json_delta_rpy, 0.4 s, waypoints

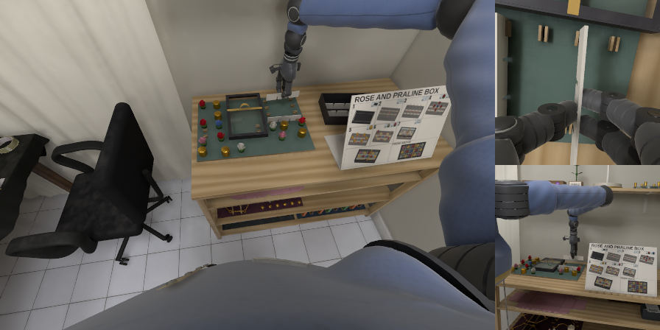R 926 -268 99, 9 1 -100, 99 9 9, 0, tips 0 -10 176, 15 10 177, -15 9 178. Base. Head -6 57. Camera 129 -13 719, 54 -5 -84, -10 -99 0

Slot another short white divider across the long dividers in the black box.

{"arm": {"position": {"x": -20.8, "y": -100.7, "z": 5.9}, "rotation": {"roll": 1.0, "pitch": 0.6, "yaw": 22.9}, "thumb": {"thumb_x": 0.0, "thumb_y": 26.5, "thumb_z": -15.6}, "index": {"index_x": 0.0, "index_y": -20.1, "index_z": -10.0}, "middle": {"middle_x": 0.0, "middle_y": -21.5, "middle_z": -10.4}}, "base": {"forward": 0.0, "left": 0.1, "turn_left": 0.0}, "head": {"pan": 0.1, "tilt": 0.0}}
